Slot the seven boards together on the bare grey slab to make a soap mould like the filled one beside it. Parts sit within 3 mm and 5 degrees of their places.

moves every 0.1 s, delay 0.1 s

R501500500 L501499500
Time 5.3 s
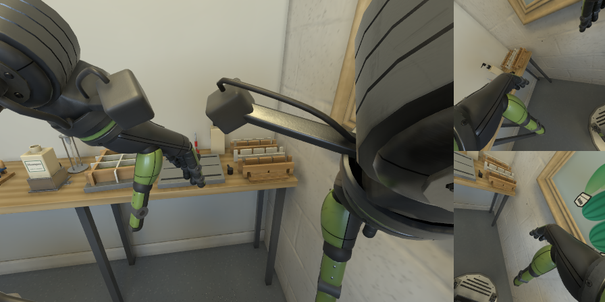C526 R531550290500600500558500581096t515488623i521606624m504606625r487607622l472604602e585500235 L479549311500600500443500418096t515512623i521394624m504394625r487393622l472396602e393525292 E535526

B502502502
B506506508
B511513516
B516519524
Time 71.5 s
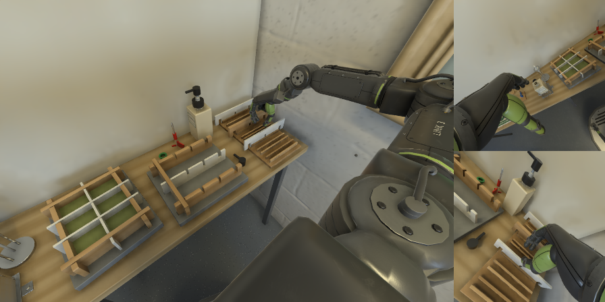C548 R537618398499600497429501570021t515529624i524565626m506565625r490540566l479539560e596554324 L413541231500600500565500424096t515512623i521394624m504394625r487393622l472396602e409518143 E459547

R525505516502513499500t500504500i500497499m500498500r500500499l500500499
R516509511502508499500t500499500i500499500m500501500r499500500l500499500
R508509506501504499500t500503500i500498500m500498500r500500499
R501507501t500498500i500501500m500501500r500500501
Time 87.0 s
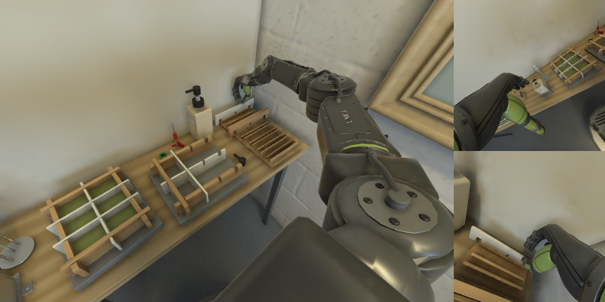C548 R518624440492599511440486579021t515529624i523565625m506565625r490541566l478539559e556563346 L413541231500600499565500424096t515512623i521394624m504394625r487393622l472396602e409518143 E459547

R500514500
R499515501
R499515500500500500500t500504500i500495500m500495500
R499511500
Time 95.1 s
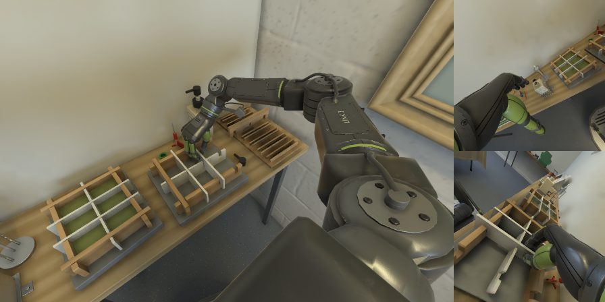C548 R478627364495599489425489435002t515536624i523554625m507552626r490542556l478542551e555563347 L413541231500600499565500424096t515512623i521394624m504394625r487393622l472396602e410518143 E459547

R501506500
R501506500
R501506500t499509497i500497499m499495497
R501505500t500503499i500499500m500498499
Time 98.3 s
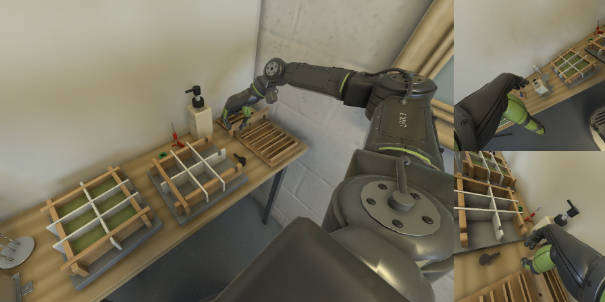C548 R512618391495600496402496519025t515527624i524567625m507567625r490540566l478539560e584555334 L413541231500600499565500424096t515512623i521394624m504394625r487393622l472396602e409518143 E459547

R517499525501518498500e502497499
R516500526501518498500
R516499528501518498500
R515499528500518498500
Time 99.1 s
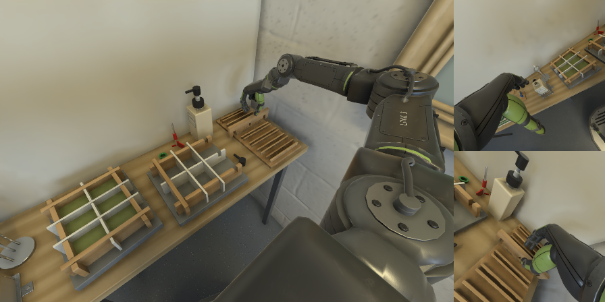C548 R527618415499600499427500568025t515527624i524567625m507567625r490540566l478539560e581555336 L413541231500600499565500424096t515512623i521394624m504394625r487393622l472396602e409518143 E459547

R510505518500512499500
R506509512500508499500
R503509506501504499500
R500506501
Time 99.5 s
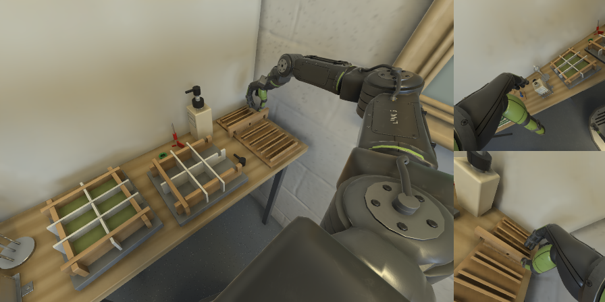C548 R532621422500600499439501579025t515527624i524567625m507567625r490540566l478539560e578556338 L413541231500600499565500424096t515512623i521394624m504394625r487393622l472396602e409518143 E459547

R500503499
R500500499500500500500
hold
hold
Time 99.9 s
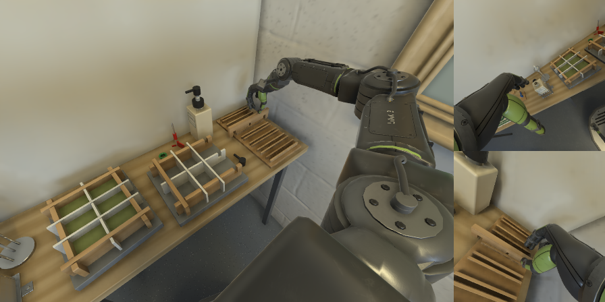C548 R532622422500600500439501579025t515527624i524567625m507567625r490540566l478539560e578557338 L413541231500600499565500424096t515512623i521394624m504394625r487393622l472396602e409518143 E459547

hold
hold
hold
R498498499
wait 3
R499502500
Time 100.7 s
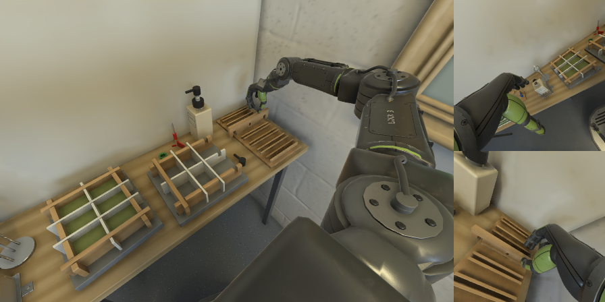C548 R531622422500600500439500579025t515527624i524567625m507567625r490540566l478539560e578557338 L413541231500600499565500424096t515512623i521394624m504394625r487393622l472396602e409518143 E459547

R499506500
R499511501
R498514501
R498517500500501501500
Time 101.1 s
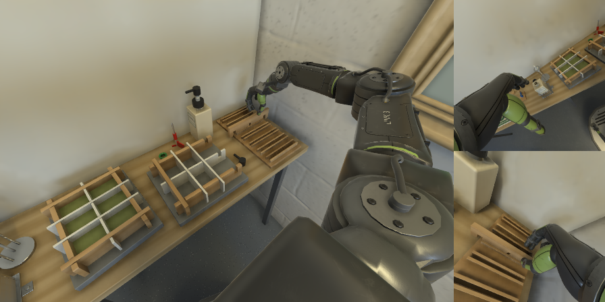C548 R531627423500600500439501579025t515527624i524567625m507567625r490540566l478539560e576558339 L413541231500600499565500424096t515512623i521394624m504394625r487393622l472396602e409518143 E459547

R499516500t500505500i500495500m500495500
R500512500
R500507499t500505500i500495500m500495500
R499503499t500504500i500495500m500494500
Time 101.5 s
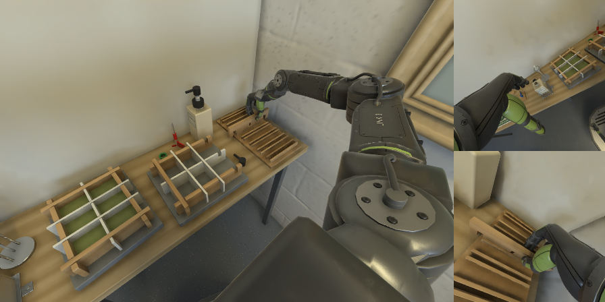C548 R531633423499600500440500580016t515531624i524562625m507562625r490540566l478539560e575561339 L413541231500600499565500424096t515512623i521394624m504394625r487393622l472396602e409518143 E459547

R499500499t500504500i500495500m500494500
Rt500499500i500495500m500494500
Ri500495500m500494500
Ri500495500m499499500
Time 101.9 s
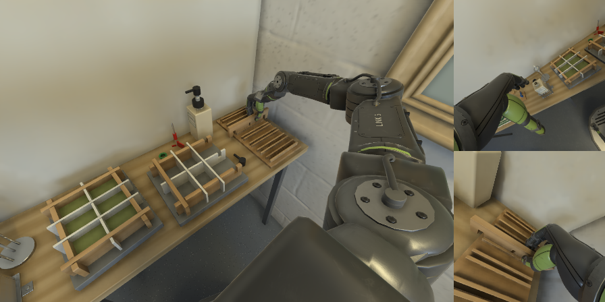C548 R531633423500600500440500580011t515531625i524557626m507556626r490540566l478539560e575561340 L413541231500600499565500424096t515512623i521394624m504394625r487393622l472396602e409518143 E459547

Ri500494500
Rt500505499i500499499m499497499
R500496499t501510498i499498498m500494498r500500499l501501499
R500491499t501515496i498496497m500492497r500500497l501501497e501493501
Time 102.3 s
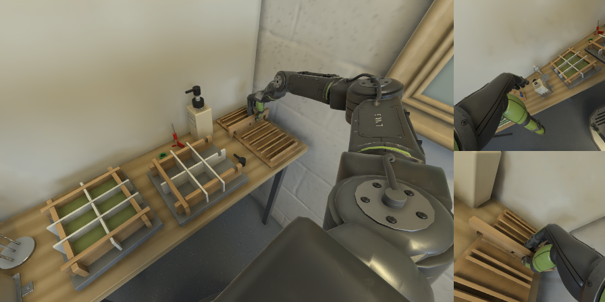C548 R531633423500600500440500580009t515531625i524554625m506554626r490540566l478539559e575560339 L413541231500600499565500424096t515512623i521394624m504394625r487393622l472396602e409518143 E459547

R500480500t501515496i498494498
R500469500m499492496r500500497l501500497
R500461499r500500497l501500498
R499457498500499499500l500500498
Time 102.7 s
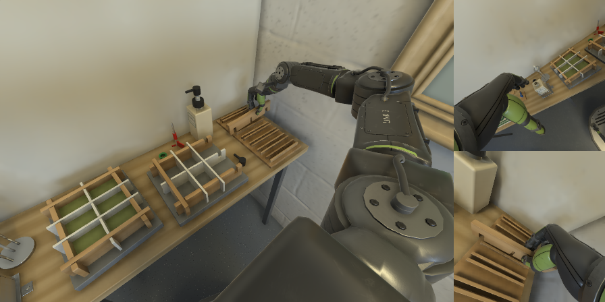C548 R531621423499600500440500580007t515532625i523554625m506554625r490540562l479540556e577556338 L413541231500600499565500424096t515512623i521394624m504394625r487393622l472396602e409518143 E459547

R498461495500496499500m500493497r500500497l500500498
R496468491500493500500
R493481483500489500500r500501497l500501498
R491490478500485500500
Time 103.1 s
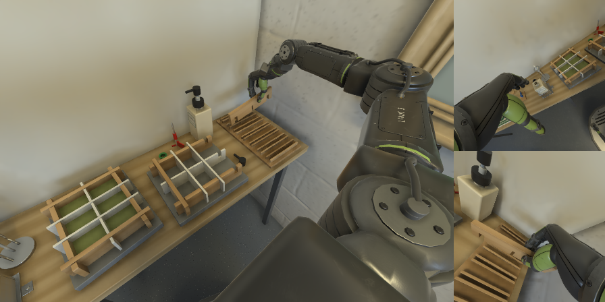C548 R529608419500600500432500573007t515532625i523554625m507554626r490540559l479540554e581553336 L413541231500600499565500424096t515512623i521394624m504394625r487393622l472396602e409518143 E459547

R490495476499482500500
R489497475499481500500r500501498l500501498
R489498474499481500500
R489497474499481501500
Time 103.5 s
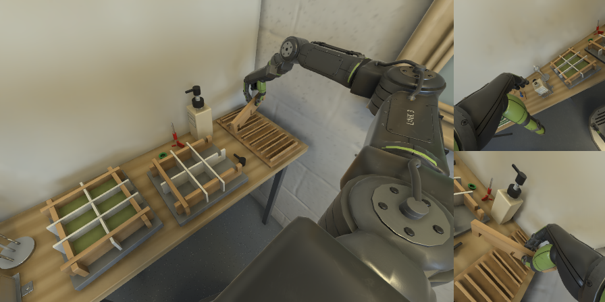C548 R525607408501600499414501551007t515532625i523554625m507554626r490541557l478541551e584553334 L413541231500600499565500424096t515512623i521394624m504394625r487393622l472396602e409518143 E459547

R489497474499481501500r500501499
R490498474499481500500
R489497475499482500500
R487497476499482500500
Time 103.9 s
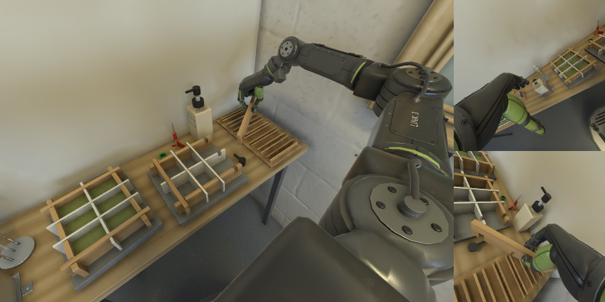C548 R520606397500600498403501525007t515532625i523554625m507554626r490542556l478542551e585553333 L413541231500600499565500424096t515512623i521394624m504394625r487393622l472396602e409518143 E459547

R484498478499481500500
R480498480499481500500e489497508 Le500500500
R478497483499481500500
R477496484499481500500
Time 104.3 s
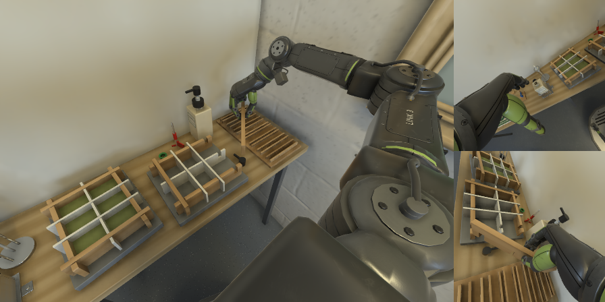C548 R512606389501600497400501496007t515532625i523554625m507554626r490542556l478542551e581553336 L413541231500600499565500424096t515512623i521394624m504394625r487393622l472396602e409518143 E459547

R478498483499482500500
R478498483499482500500
R477498483499481500500
R477497484499481500500
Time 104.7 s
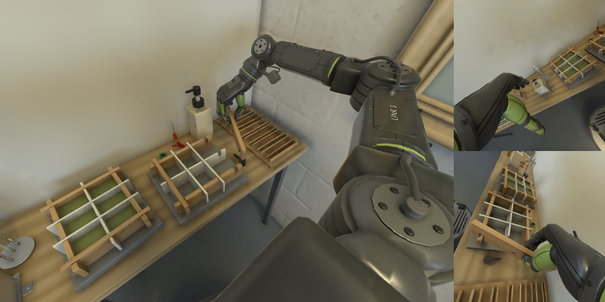C548 R502605381502600496405500468007t515532625i523554625m507554626r490542556l478542551e573553341 L413541231500600499565500424096t515512623i521394624m504394625r487393622l472396602e409518143 E459547

R477497484499482500500
R478499484499483500500
R482505487499485500500
R487512491499489500500e485500505
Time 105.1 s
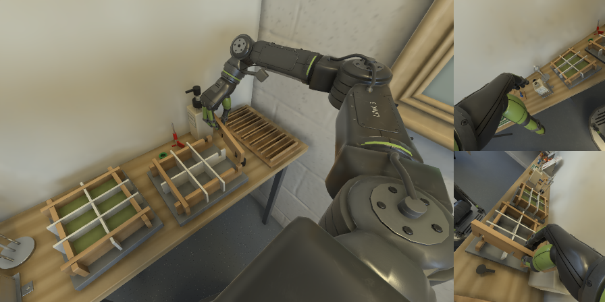C548 R493606375503600495417500445007t515532625i523554625m507554626r490542556l478542551e564554345 L413541231500600499565500424096t515512623i521394624m504394625r487393622l472396602e410518143 E459547

R493518494500494500500e492503502
R497519498e496506501
R500515499
R501509499
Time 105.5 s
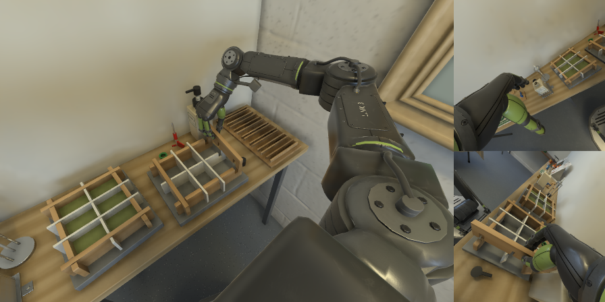C548 R491614374503600495420500440007t515532625i523554625m507554626r490542556l478542551e561556346 L413541231500600499565500424096t515512623i521394624m504394625r487393622l472396602e410518143 E459547

Rt500514496i500495498m499492496r499501500
hold
hold
hold
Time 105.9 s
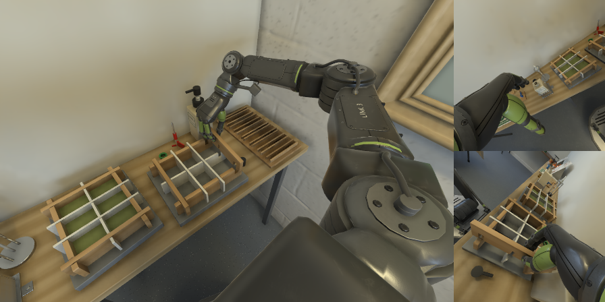C548 R491615374503600496420500440007t515532625i524554625m506554626r489543556l478542551e562556345 L413541231500600499565500424096t515512623i521394624m504394625r487393622l472396602e410518143 E459547

hold
R500499500
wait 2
R499497499499499500500
R499495499497499499500
R498495499495499498500
R497497499493499498500
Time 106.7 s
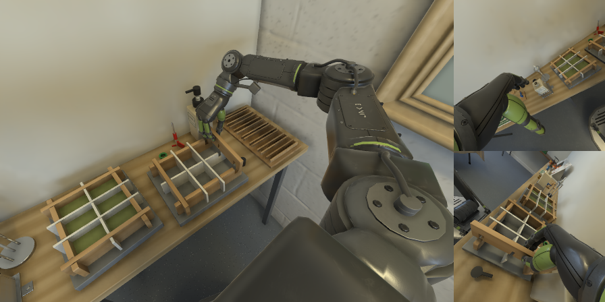C548 R491614374504600492420498440007t515532625i524554625m506554626r489543556l478542551e559556346 L413541231500600499565500424096t515512623i521394624m504394625r487393622l472396602e409518143 E459547

R498499499494499498500
R499501499497499499500
hold
R500499499499500500500
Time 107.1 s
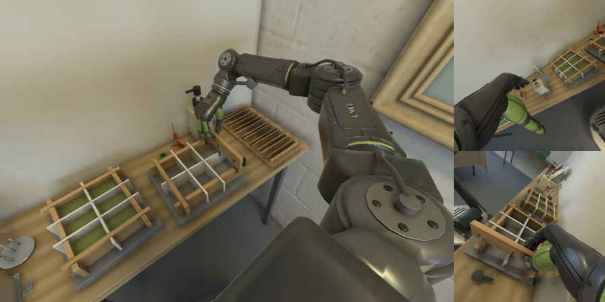C548 R490614373506599486421496439007t515532625i524554625m506554626r489543556l478542551e556557347 L413541231500600499565499424096t515512623i521394624m504394625r487393622l472396602e410518143 E459547

hold
hold
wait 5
R501499500
hold
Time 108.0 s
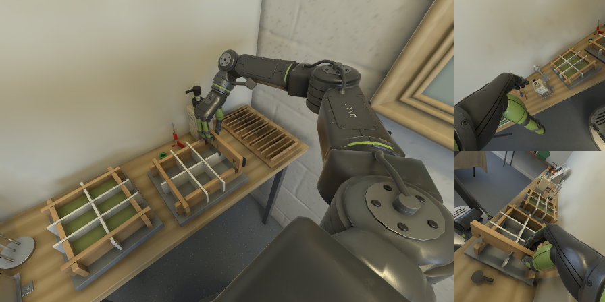C548 R490614373506599485421495439007t515532625i524554625m506554626r489543556l478542551e555557347 L413541231500600499565499424096t515512623i521394624m504394625r487393622l472396602e410518143 E459547

hold
hold
R501500499
R501502499
R500506499500500499500
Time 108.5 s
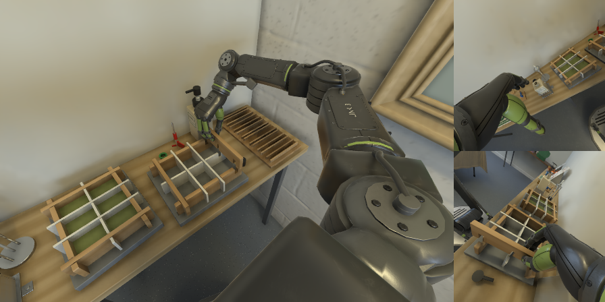C548 R491615373506599485421495439007t515532625i524554625m506554626r489543556l478542551e556558347 L413541231500600499565499424096t515512623i521394624m504394625r487393622l472396602e410518143 E459547

R500508499
R500511500
R500513500
R500513499
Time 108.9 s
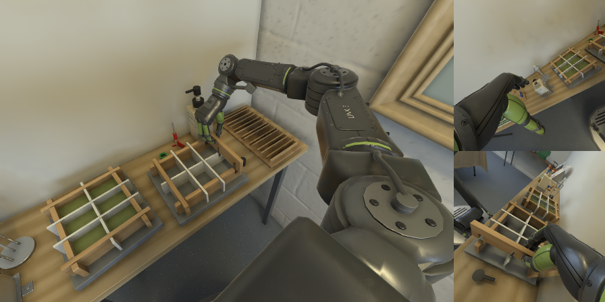C548 R491620374507599485421496439007t515532625i524554625m506554626r489543556l478542551e554560347 L413541231500600499565500424096t515512623i521394624m504394625r487393622l472396602e410518143 E459547

R500512499t501514496i499496499
R500510499
R500508500
R500505500
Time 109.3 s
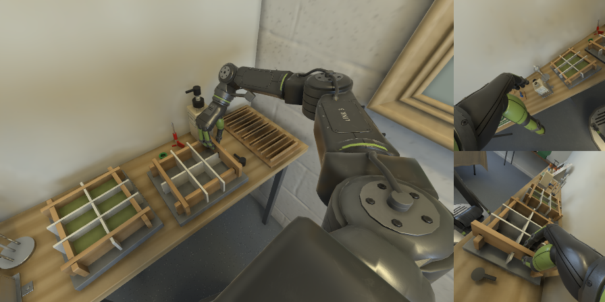C548 R490625373507599485421496439007t515532625i524555626m506554626r489543556l478542551e554562347 L413541231500600499565500424096t515512623i521394624m504394625r487393622l472396602e410518143 E459547

R500503499
hold
hold
hold
